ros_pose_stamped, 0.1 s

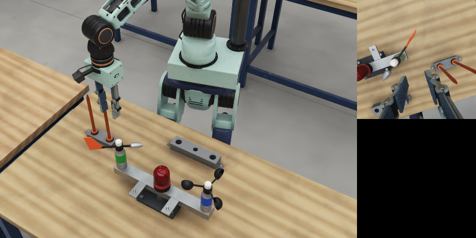R 459 -187 278, 1 0 -100, -35 -94 0, 39. Base. Camera 1316 259 1173, -68 -18 -71, -25 97 0
pose: {position: {x: 0.4594, y: -0.1869, z: 0.2781}, orientation: {x: 0.984, y: -0.179, z: 0.006, w: 0.000}}
gripper: {position: 0.0386}
base: {forward: 0.0000, left: 0.0000, turn_left: 0.000}

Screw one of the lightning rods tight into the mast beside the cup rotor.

pose: {position: {x: 0.4228, y: -0.2136, z: 0.2849}, orientation: {x: 0.999, y: -0.032, z: 0.002, w: 0.001}}
